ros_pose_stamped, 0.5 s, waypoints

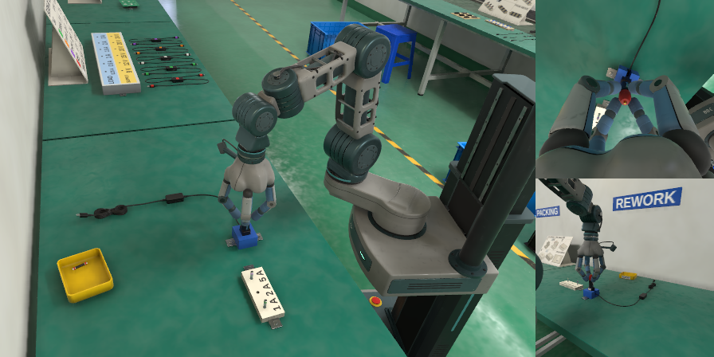R 475 56 889, 0 0 -100, -99 13 0, 23, tips 0 -22 157, 22 0 157, 0 21 157, -21 0 157. Base. Camera 565 812 1543, -14 -80 -58, -99 11 9
pose: {position: {x: 0.4748, y: 0.0558, z: 0.8891}, orientation: {x: -0.660, y: 0.751, z: -0.001, w: 0.000}}
gripper: {position: 0.0234}
thumb: {thumb_x: 0.0000, thumb_y: -0.0216, thumb_z: 0.1572}
index: {index_x: 0.0217, index_y: 0.0000, index_z: 0.1571}
middle: {middle_x: 0.0000, middle_y: 0.0208, middle_z: 0.1575}
ring: {ring_x: -0.0210, ring_y: 0.0000, ring_z: 0.1575}
base: {forward: 0.0000, left: 0.0000, turn_left: 0.000}

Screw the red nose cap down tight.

pose: {position: {x: 0.4748, y: 0.0558, z: 0.8890}, orientation: {x: -0.691, y: 0.723, z: 0.000, w: -0.001}}
gripper: {position: 0.0032}
thumb: {thumb_x: 0.0000, thumb_y: -0.0146, thumb_z: 0.1557}
index: {index_x: 0.0134, index_y: 0.0000, index_z: 0.1545}
middle: {middle_x: 0.0000, middle_y: 0.0105, middle_z: 0.1543}
ring: {ring_x: -0.0112, ring_y: 0.0000, ring_z: 0.1541}
base: {forward: 0.0001, left: 0.0000, turn_left: 0.000}
